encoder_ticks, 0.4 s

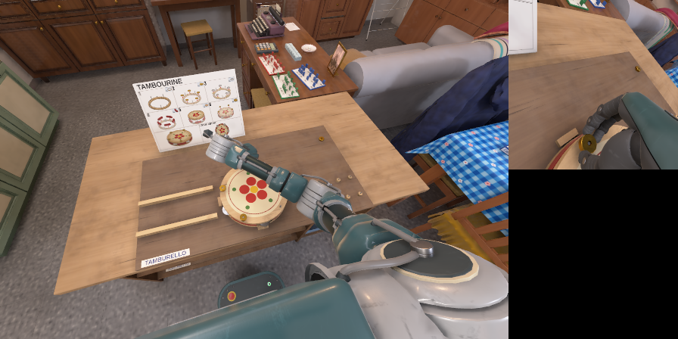R joints 35 15 -51 84 0 -106 101, 557 -102 78, 0 0 -100, 47 -88 -1, 17, tips 16 30 124, 24 63 125, 7 62 125, -10 43 56, -22 42 51. Torso joints 815. Base. Camera 121 -21 723, 52 -14 -84, -27 -96 0
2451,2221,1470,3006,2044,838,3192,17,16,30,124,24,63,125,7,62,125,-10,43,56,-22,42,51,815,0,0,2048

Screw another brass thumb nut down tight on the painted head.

2460,2170,1504,2940,2020,778,3271,2,18,43,120,23,54,123,6,57,122,-11,43,56,-21,41,51,815,0,0,2048
